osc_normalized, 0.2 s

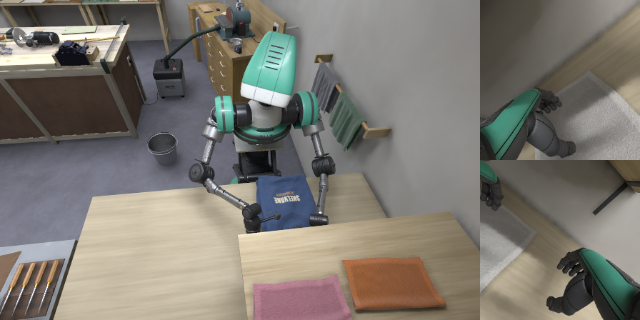R 637 -119 103, 6 0 -100, 100 1 6, 55, tips 15 12 125, 21 82 125, 4 82 126, -13 82 122, -27 85 109. L 689 116 70, 3 0 -100, -100 -2 -3, 72, tips 15 -3 125, 21 -89 126, 4 -90 125, -12 -90 122, -27 -87 110. Base. Camera 945 -255 1126, -63 10 -77, 13 99 2

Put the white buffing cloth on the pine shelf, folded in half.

[0.105, 0.126, -0.061, 0.000, 0.007, 0.000, -0.15, 0.000, 0.000, 0.000, 0.000, 0.000, 0.000, 0.000, 0.000, 0.000, 0.000, 0.000, 0.000, 0.000, 0.000, 0.000, 0.000, 0.165, 0.000, 0.000, 0.000, 0.000, -0.33, 0.000, -0.022, 0.001, 0.000, 0.017, 0.000, 0.000, 0.020, 0.000, 0.000, 0.021, 0.000, -0.004, 0.009, -0.001, 0.000, 0.000, 0.000]
